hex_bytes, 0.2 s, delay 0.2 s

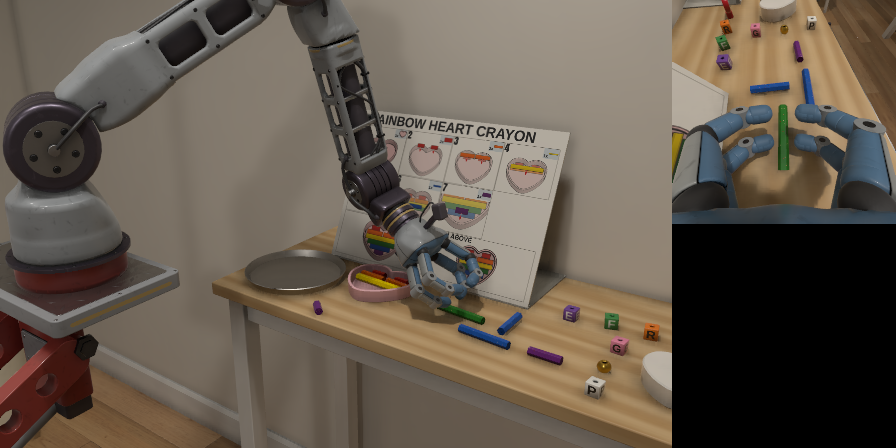R 192 497 1033, 56 62 -55, -70 0 -71, 21, tips 18 -19 130, 18 19 130, -18 19 130, -18 -19 131. Base. Camera 535, -1 33 94, 100 3 0

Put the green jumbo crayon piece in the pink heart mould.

7A47FF839800800800D38800800800800800800800800800800800800800800800
